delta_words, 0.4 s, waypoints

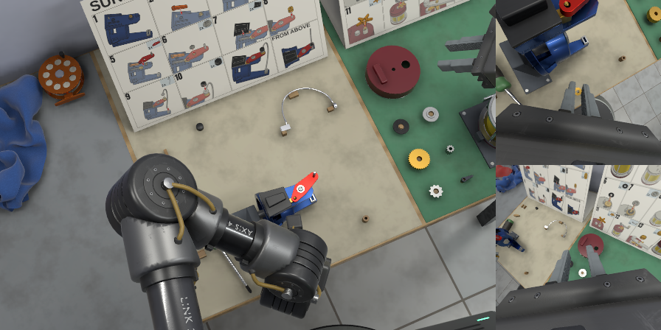R 338 1159 577, -65 71 28, 40 0 91, 30. L 83 1311 271, 15 87 48, 96 -1 -29, 12. Base. Camera 1372, -1 95 31, 100 1 0

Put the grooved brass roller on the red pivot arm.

R right 0 L right 12 up 94 away 25 ccw 4 tipleft 1 close 5 B500500500
